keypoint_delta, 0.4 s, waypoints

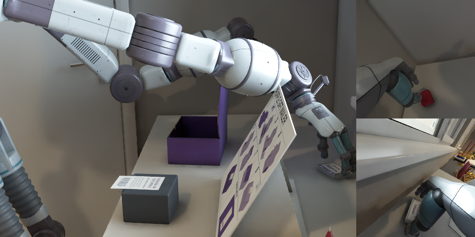R 417 504 1308, 24 97 8, 30 0 -96, 98, tips 22 -1 153, 30 117 155, 6 117 154. L 324 416 1819, 0 100 0, -89 0 -45, 26, tips 21 -34 153, 30 -81 155, 6 -81 154. Base. Camera 543, -1 27 96, 100 4 0

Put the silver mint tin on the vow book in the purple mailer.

R500515500503500495499499503t500501500i500499500m499499500 L500500500495499497503499502t500500500i500500500m500500500 B500500500
